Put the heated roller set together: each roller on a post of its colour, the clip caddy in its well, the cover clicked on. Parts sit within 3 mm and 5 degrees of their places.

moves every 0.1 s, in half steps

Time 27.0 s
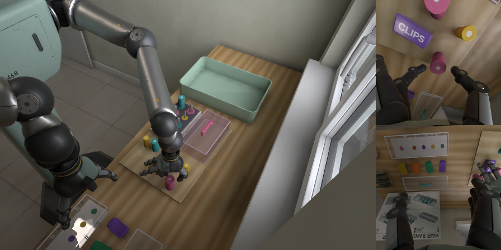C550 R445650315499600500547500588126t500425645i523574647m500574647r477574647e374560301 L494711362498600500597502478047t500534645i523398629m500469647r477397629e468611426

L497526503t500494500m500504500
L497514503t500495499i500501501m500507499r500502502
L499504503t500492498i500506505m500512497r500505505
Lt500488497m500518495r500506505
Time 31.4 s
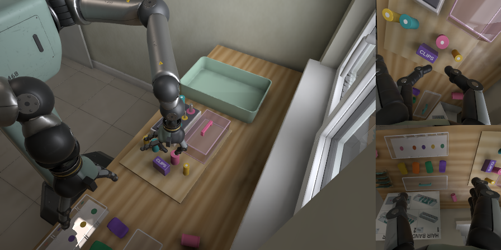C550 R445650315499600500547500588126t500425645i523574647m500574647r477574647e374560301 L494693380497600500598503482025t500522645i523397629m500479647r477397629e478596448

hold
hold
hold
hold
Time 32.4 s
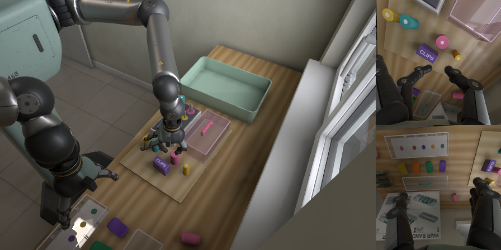C550 R445650315499600500547500588126t500425645i523578645m500574647r477578645e374560301 L494693380497600500598503482025t500522645i523397629m500479647r477397629e478596448

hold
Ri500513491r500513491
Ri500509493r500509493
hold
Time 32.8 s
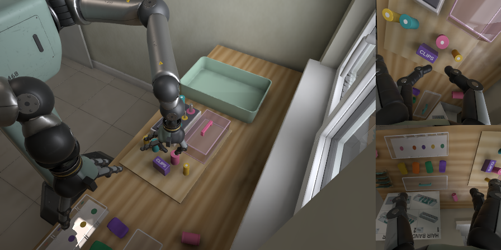C550 R445650315499600500547500588126t500424645i523599632m500574647r477599632e374560301 L494693380497600500598503482025t500522645i523397629m500479647r477397629e478596448

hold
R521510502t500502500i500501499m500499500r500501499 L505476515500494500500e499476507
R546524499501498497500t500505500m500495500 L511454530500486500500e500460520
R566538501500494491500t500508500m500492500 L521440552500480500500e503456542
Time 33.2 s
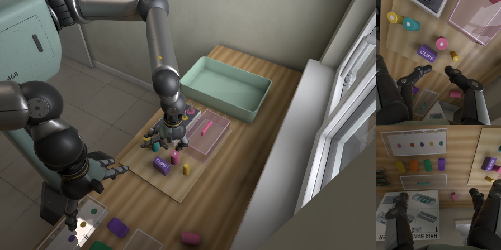C550 R450652315500600501546500589126t500427645i523602630m500572647r477602630e378562303 L496688383498600500599502487025t500522645i523397629m500479647r477397629e478591450

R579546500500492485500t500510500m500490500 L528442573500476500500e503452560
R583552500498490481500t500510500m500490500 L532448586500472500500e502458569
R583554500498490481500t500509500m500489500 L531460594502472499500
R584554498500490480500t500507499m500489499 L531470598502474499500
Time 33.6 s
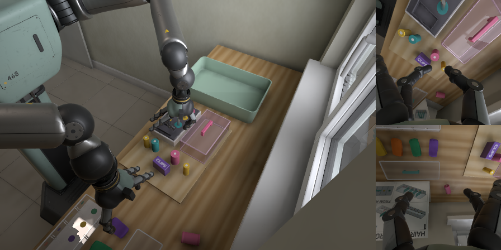C550 R466662315510600500541496591106t500437646i523602629m500561647r477602629e388570305 L502679398498600500600502504025t500522645i523397629m500479647r477397629e478583467

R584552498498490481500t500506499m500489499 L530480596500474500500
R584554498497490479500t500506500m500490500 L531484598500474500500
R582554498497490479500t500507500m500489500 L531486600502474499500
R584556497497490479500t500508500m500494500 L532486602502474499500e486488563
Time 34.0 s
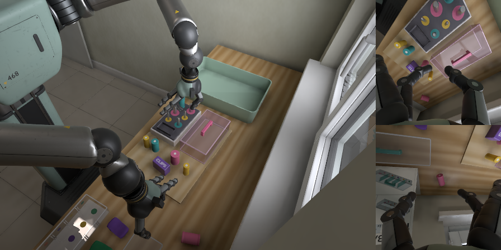C550 R488676314524597501532491594084t500444645i523602629m500546647r477602629e398581308 L510674423499600500596501527025t500522645i523397629m500479647r477397629e477583486

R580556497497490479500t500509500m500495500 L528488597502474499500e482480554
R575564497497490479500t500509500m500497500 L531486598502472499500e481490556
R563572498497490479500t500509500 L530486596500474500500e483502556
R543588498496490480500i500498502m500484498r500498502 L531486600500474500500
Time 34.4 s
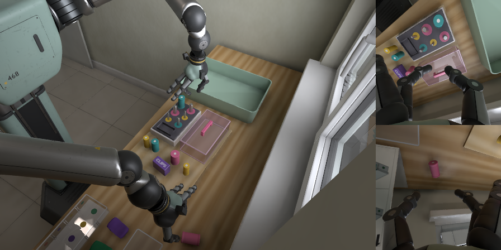C550 R503688314535593502524489596071t500452645i523603629m500542646r477603629e406594313 L516672441499600500590501543025t500522645i523397629m500479647r477397629e473580500

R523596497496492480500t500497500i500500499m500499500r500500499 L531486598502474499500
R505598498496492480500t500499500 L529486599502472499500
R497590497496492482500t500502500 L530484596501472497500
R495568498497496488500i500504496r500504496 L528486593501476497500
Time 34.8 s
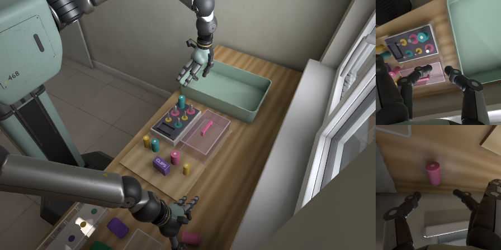C550 R508710314548588502515489598066t500455645i523599632m500539646r477599632e406609312 L524669465499600499578501562025t500522645i523397629m500479647r477397629e468583512

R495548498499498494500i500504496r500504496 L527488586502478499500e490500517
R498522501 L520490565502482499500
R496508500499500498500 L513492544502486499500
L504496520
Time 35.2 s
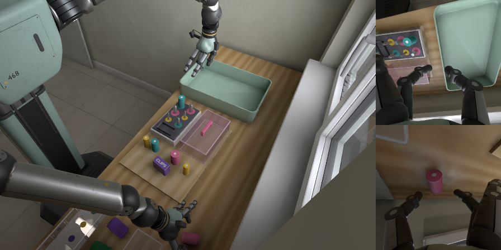C550 R508717314550586502514489598064t500457645i523599632m500540646r477599632e406614312 L529667480500600499570501572025t500522645i523397629m500479647r477397629e466583516

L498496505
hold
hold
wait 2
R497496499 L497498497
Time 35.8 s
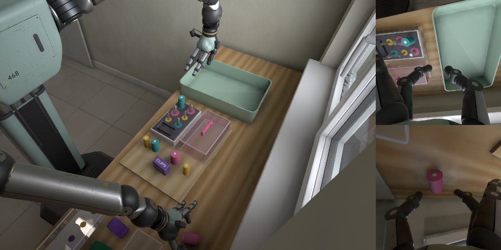C550 R508717314551586502514490598064t500457645i523599632m500540646r477599632e406614312 L529667482500600500568500573025t500522645i523397629m500479647r477397629e465583516

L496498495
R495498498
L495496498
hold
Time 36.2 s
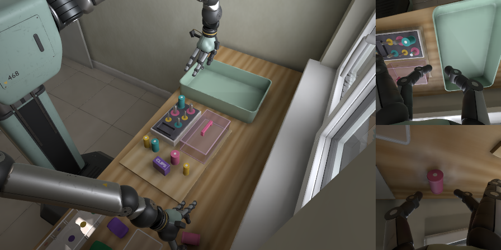C550 R508717313551586502514490598064t500457645i523599632m500540646r477599632e406614312 L529667481500600500568500573025t500522645i523397629m500479647r477397629e466583516

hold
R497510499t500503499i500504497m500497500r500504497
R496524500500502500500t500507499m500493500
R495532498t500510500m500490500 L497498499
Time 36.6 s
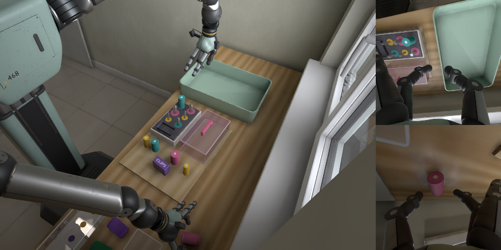C550 R508720314551586501515490598060t500460645i523601631m500538646r477601631e406616313 L529667481500600500568500573025t500522645i523397629m500479647r477397629e465583516

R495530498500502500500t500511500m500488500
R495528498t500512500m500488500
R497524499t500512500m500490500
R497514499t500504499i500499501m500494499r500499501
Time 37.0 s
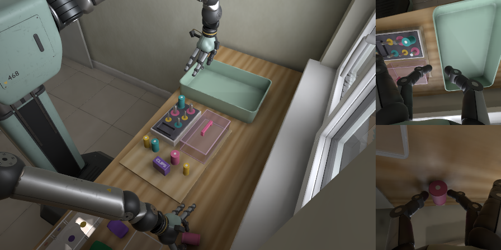C550 R508726313551586501516490598034t500472645i523603629m500524647r477603629e407621315 L529667481500600500568500573025t500522645i523397629m500479647r477397629e466583516

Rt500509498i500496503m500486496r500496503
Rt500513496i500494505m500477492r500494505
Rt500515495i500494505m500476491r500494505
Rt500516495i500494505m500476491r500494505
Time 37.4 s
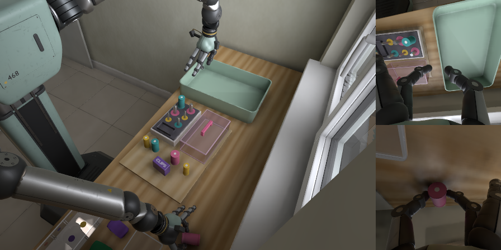C550 R508727313551586501516490598031t500474645i523598633m500523646r477598633e407621315 L529667481500600500568500573025t500522645i523397629m500479647r477397629e466583516

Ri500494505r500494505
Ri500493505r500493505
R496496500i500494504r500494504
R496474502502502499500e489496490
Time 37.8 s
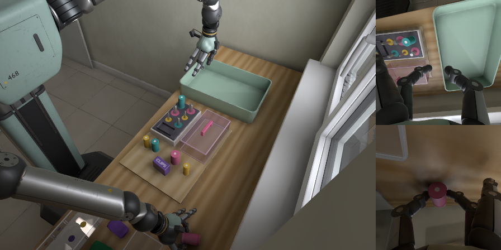C550 R507727313551586501516490598030t500474644i523590639m500523646r477590639e407621315 L529667481500600500568500573025t500522645i523397629m500479647r477397629e466583516

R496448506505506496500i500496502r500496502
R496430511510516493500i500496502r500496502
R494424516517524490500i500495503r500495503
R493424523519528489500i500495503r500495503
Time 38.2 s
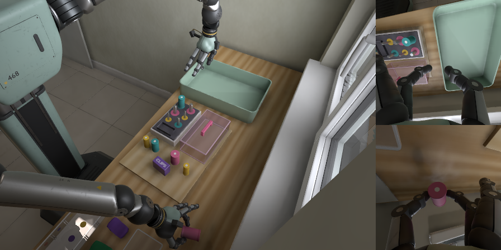C550 R507716315554584501524483596030t500474644i523586642m500523646r477586642e401615307 L529667481500600500568500573025t500522645i523397629m500479647r477397629e466583516

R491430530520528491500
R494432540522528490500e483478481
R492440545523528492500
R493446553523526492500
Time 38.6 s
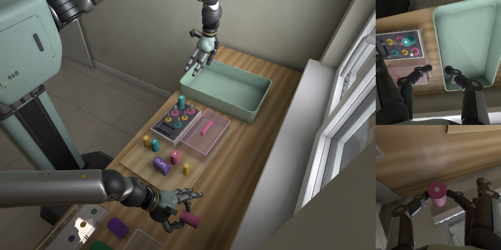C550 R506701322560580502542467585030t500474644i523582644m500523646r477582644e396610301 L529667481500600500568500573025t500522645i523397629m500479647r477397629e466583516

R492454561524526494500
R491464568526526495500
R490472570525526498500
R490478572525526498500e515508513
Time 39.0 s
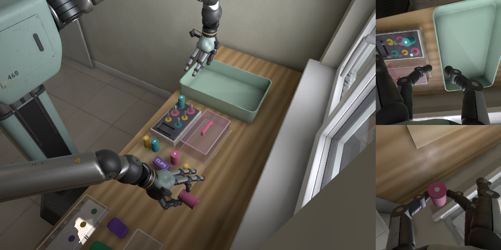C550 R505692336564577503556451567030t500474644i523581644m500523646r477581644e395611301 L529667481500600500568500573025t500522645i523397629m500479647r477397629e466583516

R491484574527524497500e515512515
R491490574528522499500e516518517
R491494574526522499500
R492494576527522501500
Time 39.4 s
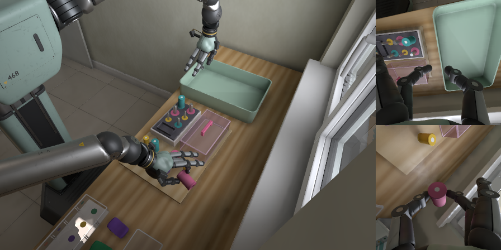C550 R503689355566575507566438542030t500474644i523581644m500523646r477581644e398614304 L529667481500600500568500573025t500522645i523397629m500479647r477397629e466583516

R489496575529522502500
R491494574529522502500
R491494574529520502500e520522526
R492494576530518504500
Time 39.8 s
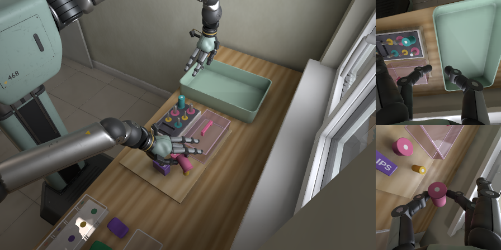C550 R502688371565574513573433516030t500474644i523581644m500522646r477581644e402620309 L529667481500600500568500573025t500522645i523397629m500479647r477397629e466583516

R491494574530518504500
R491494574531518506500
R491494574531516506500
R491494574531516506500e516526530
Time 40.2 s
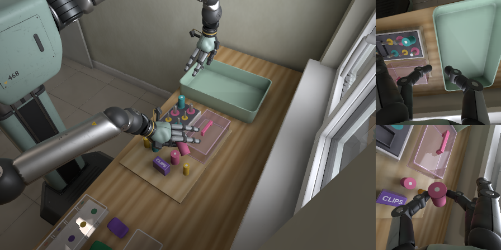C550 R501687388564574521576436490030t500474644i523581644m500522646r477581644e405626314 L529667481500600500568500573025t500522645i523397629m500479647r477397629e466583516

R491494574531516506500e516524530
R491494574534514507500
R491496574535512509500
R492492571533510510500
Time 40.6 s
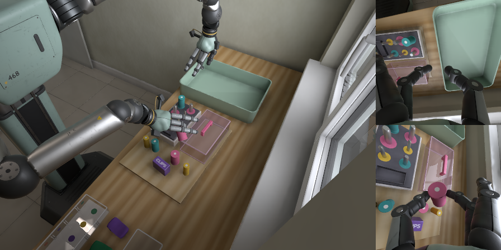C550 R499687403563571530577444470030t500474644i523581644m500522646r477581644e407633321 L529667481500600500568500573025t500522645i523397629m500479647r477397629e466583516

R492494571533510510500
R491496574533510510500e506530532
R491494574535508509500e504530533
R491494574535506509500e502534534
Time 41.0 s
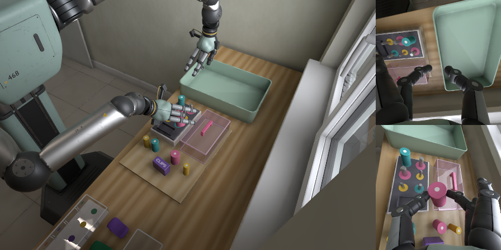C550 R498686419561567543578460452030t500474644i523581644m500522646r477581644e408640328 L529667481500600500568500573025t500522645i523397629m500479647r477397629e466583516

R491496574535506511500e501538537
R490496572535504511500
R492496569534502511500
R490500572534502511500
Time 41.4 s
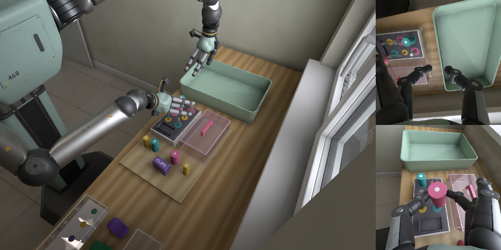C550 R497685438556558559579484440030t500474644i523581644m500522646r477581644e408648336 L529667481500600500568500573025t500522645i523397629m500479647r477397629e466583516

R493508567533502510500
R494516551525500506500
R495522533512500503500e498516525
R496516515504500500500
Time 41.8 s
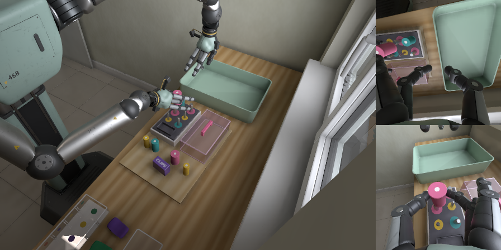C550 R496688449553551568579499438030t500474644i523581644m500523646r477581644e407655343 L529667481500600500568500573025t500522645i523397629m500479647r477397629e466583516

hold
hold
hold
R487508499
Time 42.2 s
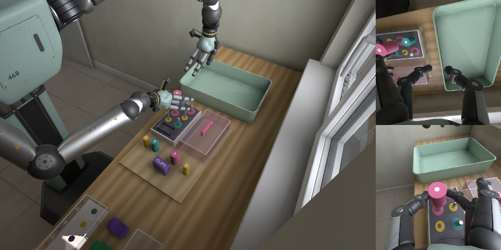C550 R496689450553550568579500438030t500474644i523581644m500523646r477581644e406655343 L529667481500600500568500573025t500522645i523397629m500479647r477397629e466583516

R480520500
R482528499
R490530498
R495532498
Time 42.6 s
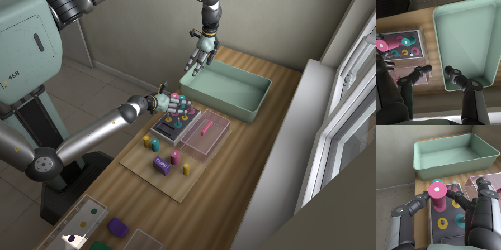C550 R493695450553550568579500438030t500474644i523581644m500523646r477581644e404658343 L529667481500600500568500573025t500522645i523397629m500479647r477397629e466583516

R497532499
R498532501
R497532499e500504509
R497528499
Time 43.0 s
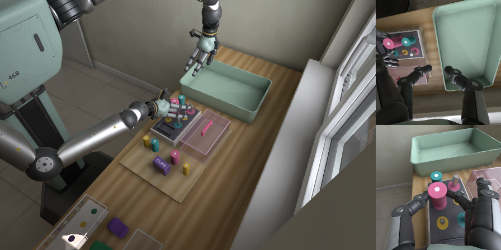C550 R493702450553550568579500438030t500474644i523581644m500523646r477581644e402661345 L529667481500600500568500573025t500522645i523397629m500479647r477397629e466583516

R497526499
R496518500
hold
hold
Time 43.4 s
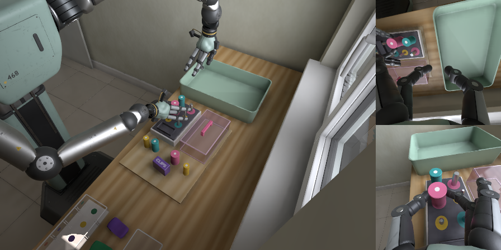C550 R493705450554550568579498439030t500474644i523581644m500522646r477586642e402661345 L529667481500600500568500573025t500522645i523397629m500479647r477397629e466583516

hold
R496506500495502509500
R496504502489502514500
R497498503487502515500
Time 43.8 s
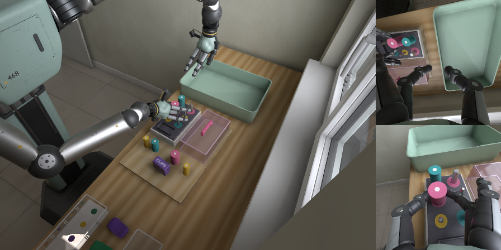C550 R493706450552556565579499438030t500474644i523581644m500522646r477586641e404659347 L529667481500600500568500573025t500522645i523397629m500479647r477397629e466583516

R495498504489502514500
R495498502492500508500
hold
hold
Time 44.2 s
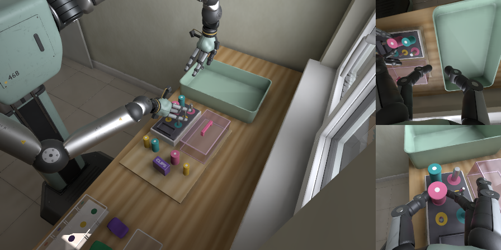C550 R493706450548563561579499438030t500474644i523581644m500522646r477585642e407656349 L529667481500600500568500573025t500522645i523397629m500479647r477397629e466583516

Rt500512497m500482494r500498501 Lt500502500m500498500
R495498502t500504499m500494498r500499500 Lt500506500m500495500
Rt500499500m500501500r500501500 Lt500509500m500491500
Rr500500501 Lt500511500m500489500
R496496502t500499500r500499501 Lt500510500m500490500
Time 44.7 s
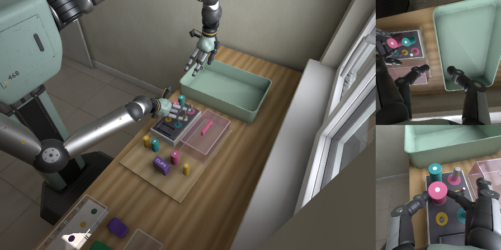C550 R493706450548563561579499438033t500473645i523581644m500524646r477589640e407656349 L529667481500600500568500573040t500529645i523397629m500472647r477397629e466583516

R496492502t500499500m500500499r500496502 Lm500494500
R496484502t500497500m500502500
R496470500t500492500i500507496m500508500r500504497
R494448492t500491500i500512493m500511500r500510493e511478486
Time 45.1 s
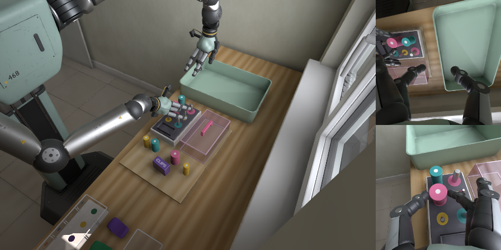C550 R493703450548563561579500438039t500470645i523582644m500527646r477586642e408656348 L529667481500600500568500573052t500535645i523397629m500466647r477397629e466583516

R488430483t500494500i500515490m500508500r500512492e513470475
R478420466500494500500i500513490m500504500r500512491
R469416450500488500500i500508493 L496498495
R459430433500484500500i500507494r500505496 L493504475
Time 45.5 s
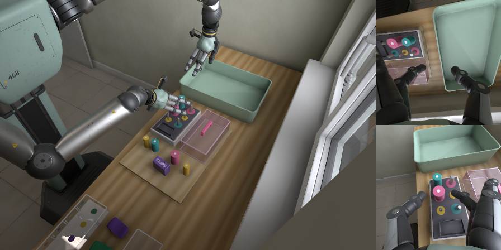C550 R490689445547563562580499440051t500465645i523595636m500534646r477599632e408650339 L529667481500600500568500573052t500536645i523397629m500466647r477397629e466583516

R450450422500484500500r500504497 L486510449
R447470414501484502500i500506495e469480422 L482518425
R442480410501482502500i500505495r500501499 L478526407
R442486410500482500500r500501499 L478530402
